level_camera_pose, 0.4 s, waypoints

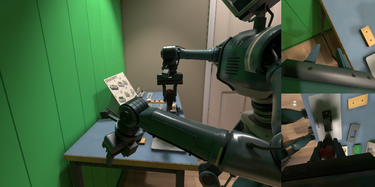R 127 204 671, 2 100 1, -99 2 13, 32. L -91 318 424, -33 88 35, 72 0 69, 48. Base. Camera 381, -1 25 97, 100 4 0
R532551418502600501401502513032 L477579356467588535572500569048 B500500500

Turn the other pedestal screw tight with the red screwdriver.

R532551418501600503434503425027 L477580356
